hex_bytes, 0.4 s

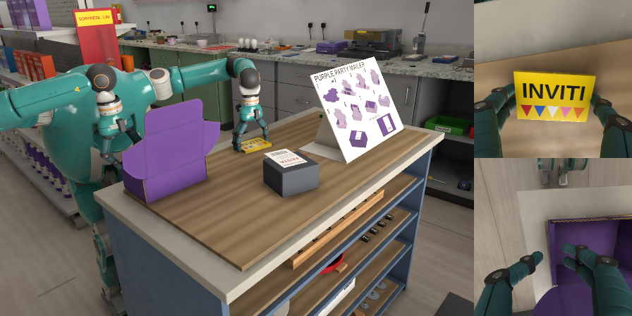R -325 396 908, 7 99 8, 73 -10 67, 29, tips 0 -24 145, 12 22 146, -12 22 146. L 30 485 1223, 1 100 -1, 84 0 53, 111, tips 0 65 147, 12 -64 147, -12 -63 147. Base. Camera 513, -2 41 91, 100 5 0

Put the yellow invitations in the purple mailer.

800800800800800800C3D8008008008008008008008008007FF7FD7548008008004038007EF7FA800816801800816802800800800
